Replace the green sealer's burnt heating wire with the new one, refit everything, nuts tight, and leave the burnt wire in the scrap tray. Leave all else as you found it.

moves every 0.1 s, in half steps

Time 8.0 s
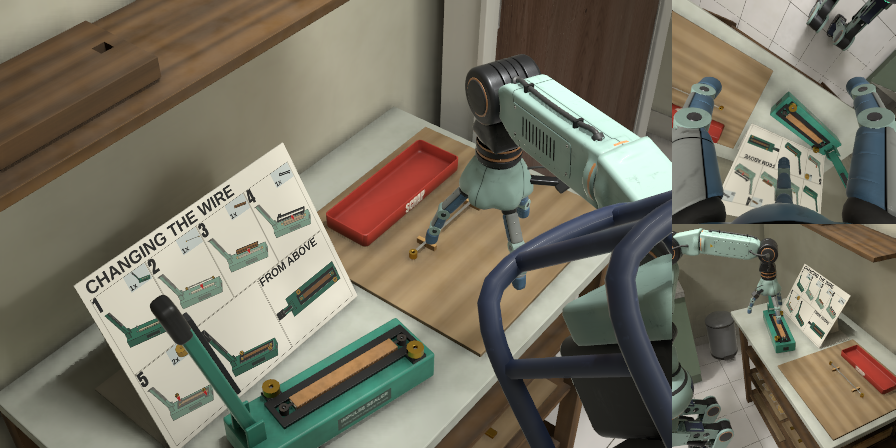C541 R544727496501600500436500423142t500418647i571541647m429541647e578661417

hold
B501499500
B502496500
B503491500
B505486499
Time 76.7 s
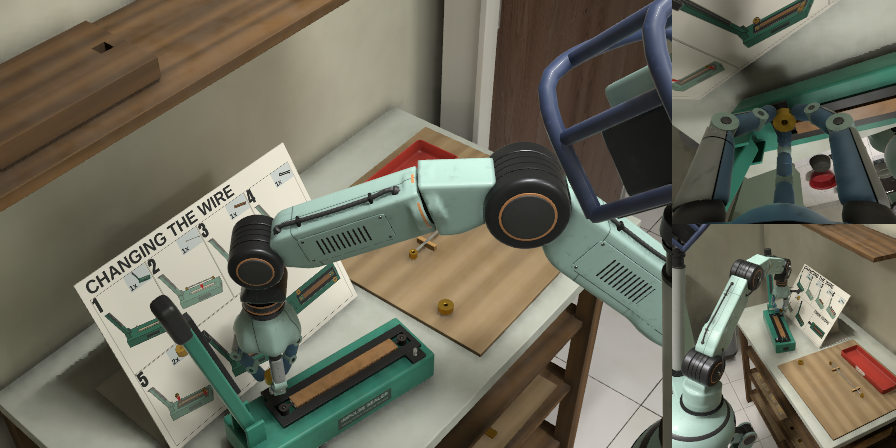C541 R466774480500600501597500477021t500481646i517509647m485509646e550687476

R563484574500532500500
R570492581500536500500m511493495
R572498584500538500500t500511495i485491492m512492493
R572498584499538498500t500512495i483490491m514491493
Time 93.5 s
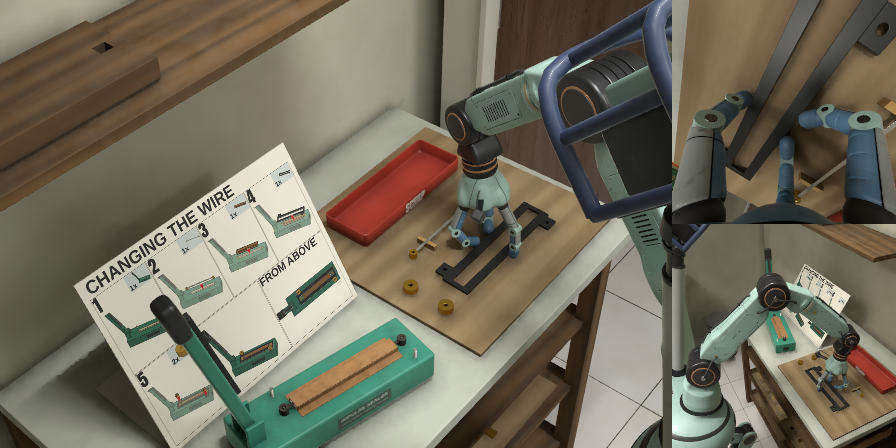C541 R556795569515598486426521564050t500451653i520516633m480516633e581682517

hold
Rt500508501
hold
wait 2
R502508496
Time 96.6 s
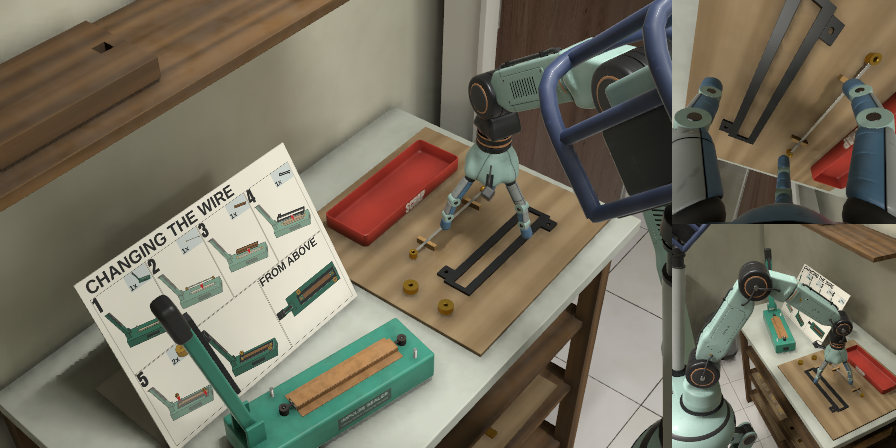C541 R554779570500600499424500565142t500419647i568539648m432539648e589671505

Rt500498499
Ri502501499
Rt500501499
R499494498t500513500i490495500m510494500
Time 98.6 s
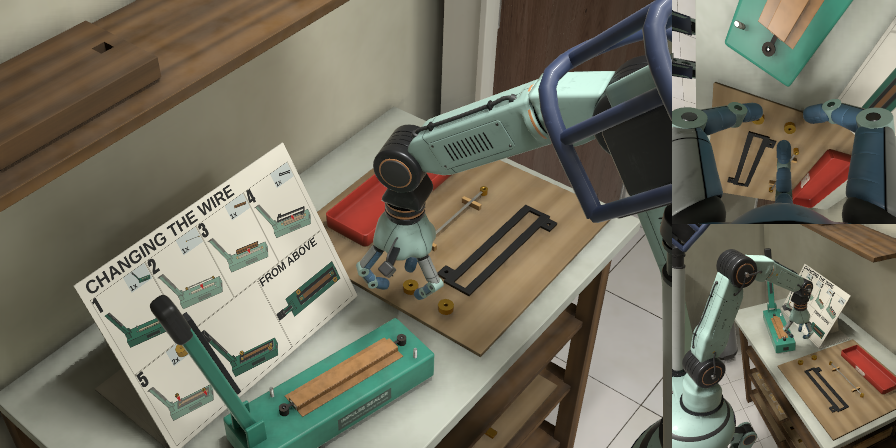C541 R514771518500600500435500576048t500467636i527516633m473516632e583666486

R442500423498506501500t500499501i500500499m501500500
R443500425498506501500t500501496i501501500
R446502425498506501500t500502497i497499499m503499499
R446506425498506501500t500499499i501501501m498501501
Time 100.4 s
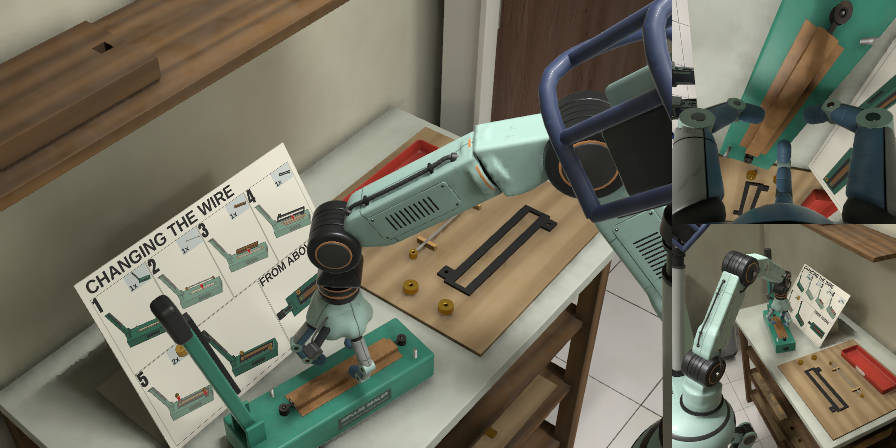C541 R491778487500600499441501581046t500469633i527516632m473516633e567674480

R500510500
R500522500
R500530500
R500530500
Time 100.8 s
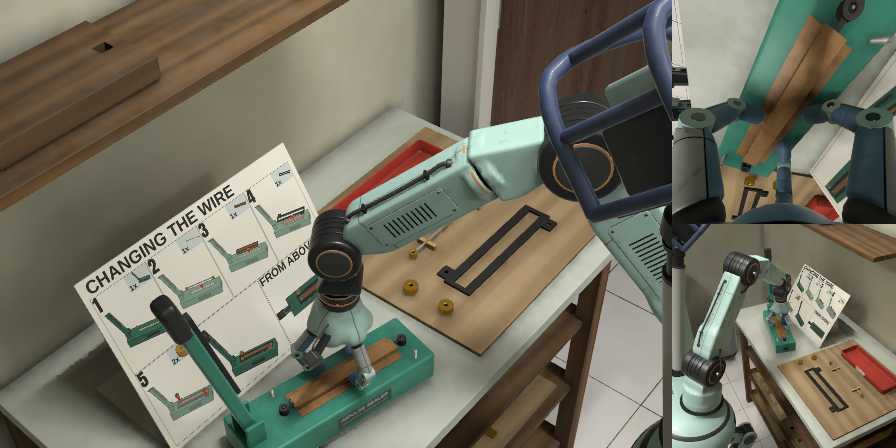C541 R491782487500600499441501581046t500469633i527516632m473516633e565675481

R500522500
R500512500
hold
hold
hold
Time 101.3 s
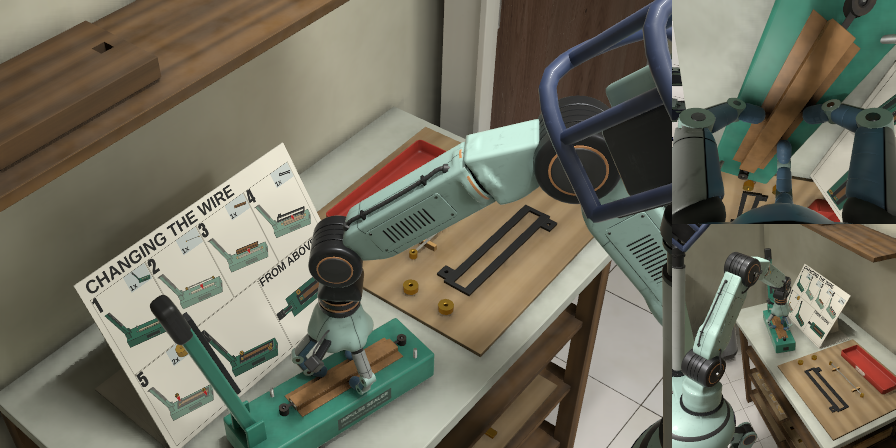C541 R491784487500600499441501581046t500469633i527516632m474515632e564676481

Rt500511500i491495500m508495501
Rt500501500i498498499m502499500
Rt500502499i495497498m505497499
Rt500501499i496498499m504498499
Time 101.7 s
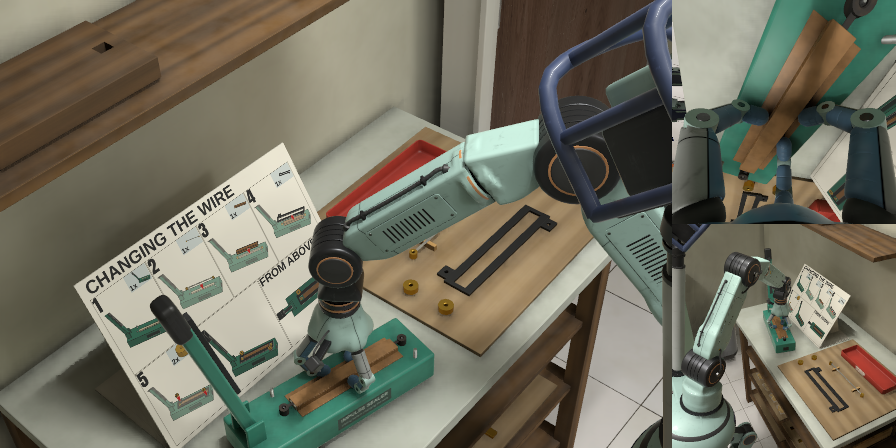C541 R491785487500600499441501581035t500473632i522512631m478512631e564676481

Ri496498499
hold
Rt500502500i498499500m502499500
hold
Rt500503500i498498500
Rt500503499m502498499
Rt500503499i498498499
Rt500503499m502498499
Ri498498499
R500500500
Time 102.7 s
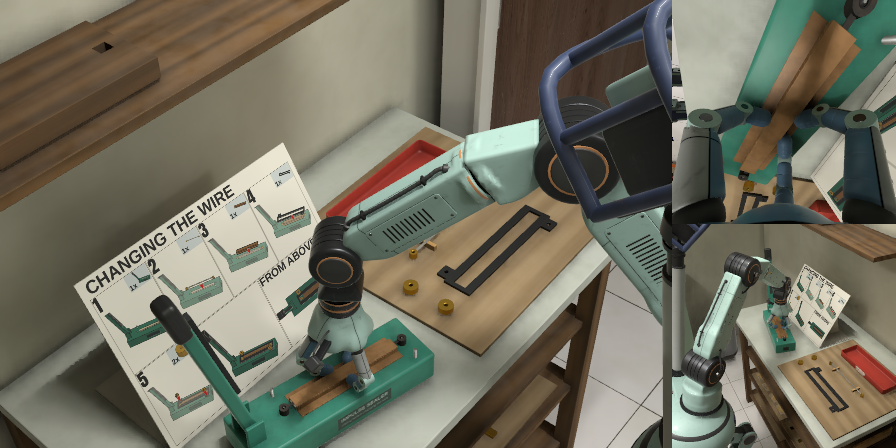C541 R491785487500600499441501581027t500476632i517511631m483511631e564676481

R500496500
R500488500
R500478500
R500476500
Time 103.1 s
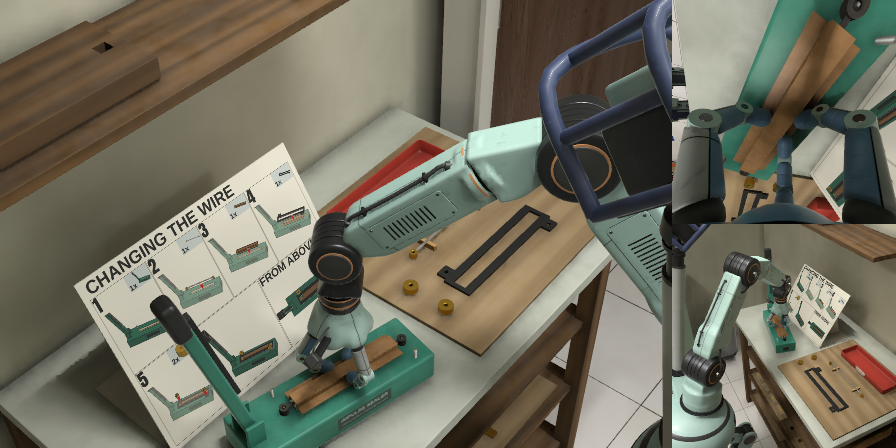C541 R491783487500600499441501581027t500476632i517511631m483511631e565675481

R500478500
R500484500
R500490500
hold
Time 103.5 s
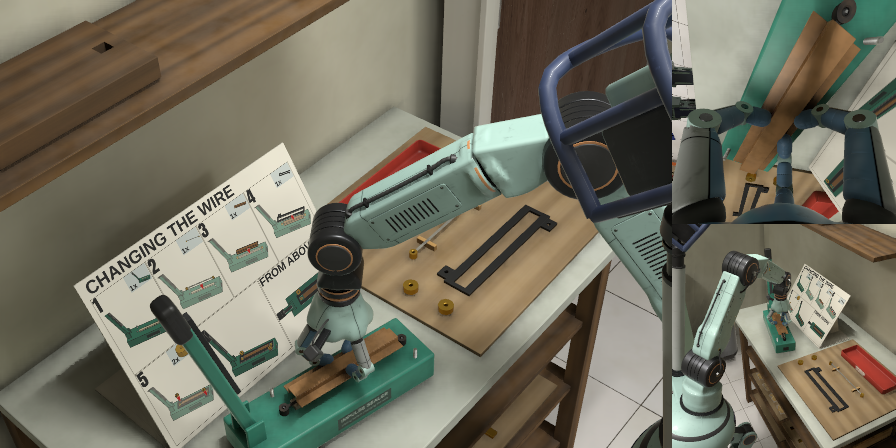C541 R491779487500600499441501581027t500476632i517511631m483511631e566674480

hold
hold
R506492506
R517486515
R540484531500498500500
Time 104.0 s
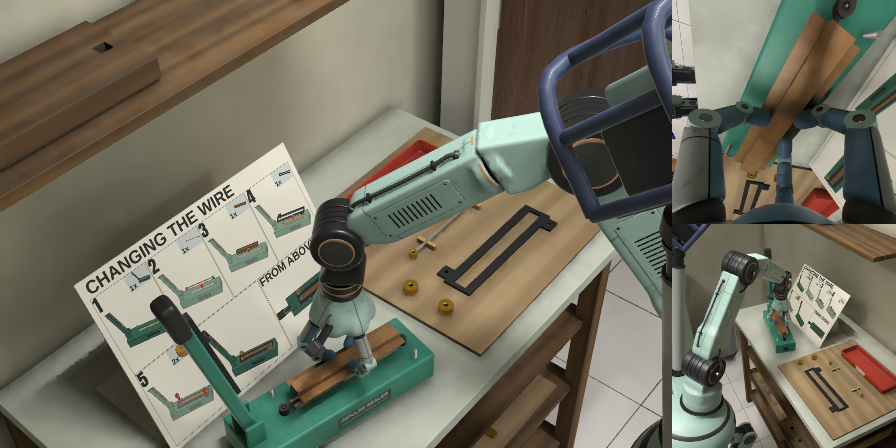C541 R492777488500600499441501581027t500476632i517511631m483511631e568673481

R558488548502496499500
R572492563502494499500
R580496567500492500500
R583498568500492500500
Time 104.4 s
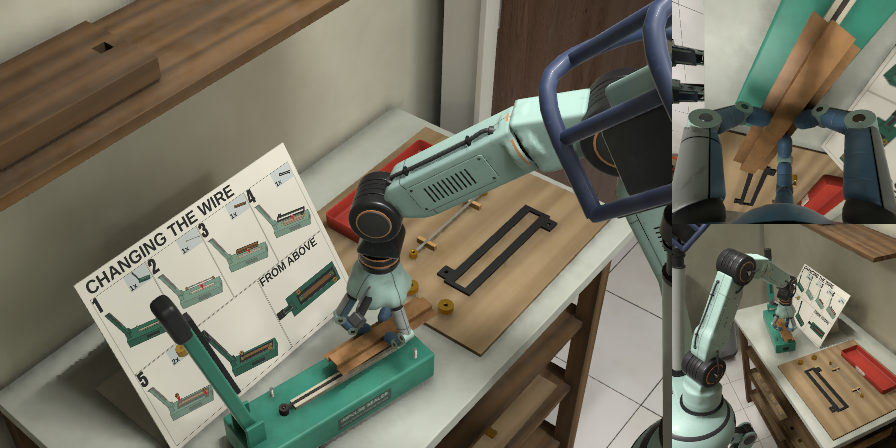C541 R505775499499600499438500579027t500476632i517511631m483511631e579667483

R581498569502494499500
R581500569502494499500
R584500569501494497500
R581500569502494499500
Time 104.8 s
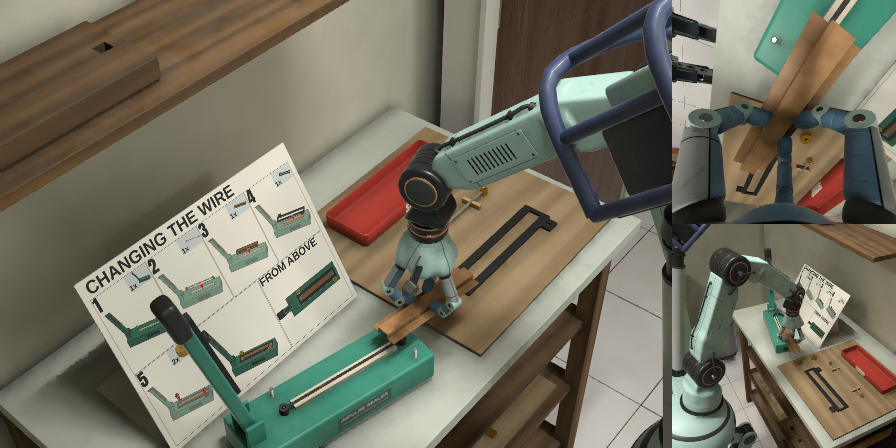C541 R526775515499600499434500575027t500476632i517511631m483511631e590663484

R582500570502494499500
R585500571501492497500
R582500570501492497500
R582500570502494499500
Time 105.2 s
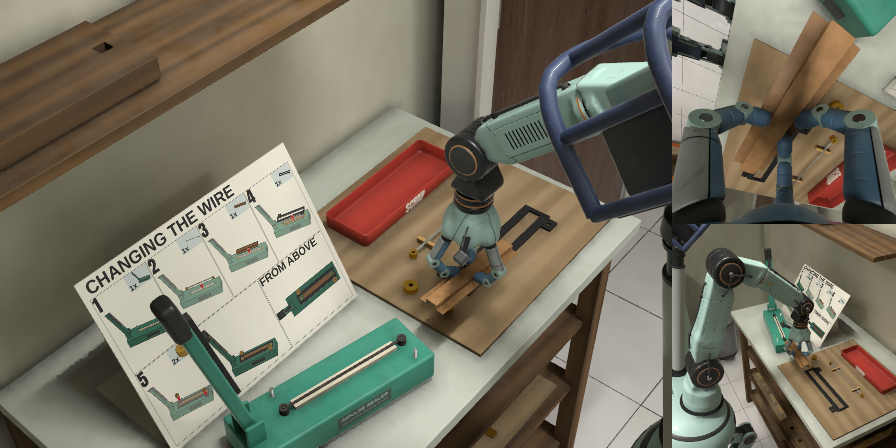C541 R544775530499600498430501571027t500476632i517511631m483511631e596661484

R582500570502494499500
R581506569503494498500
R580514567503494498500
R576534565501494497500
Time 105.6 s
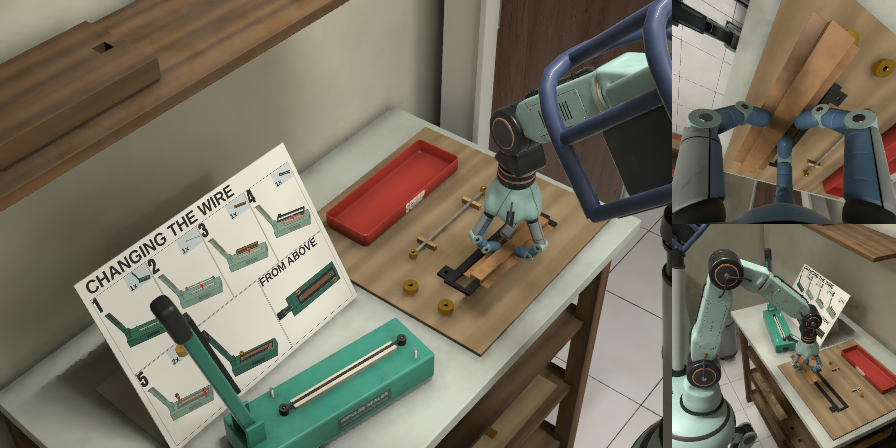C541 R559776543499600499427500568027t500476632i517511631m483511631e598661486

R566556557501494497500
R545574542
R525578524502498499500
R512564511
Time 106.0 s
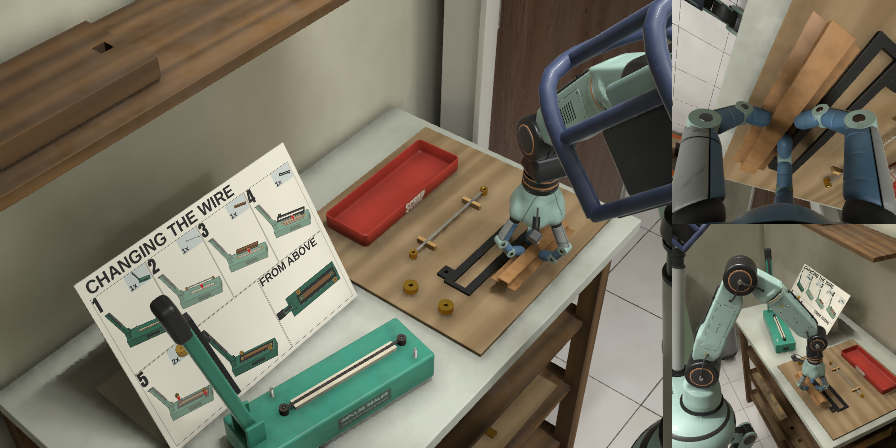C541 R572791554499600499424500565027t500476632i517511631m483511631e595666498

R505544504
R501526502
R500516500
hold
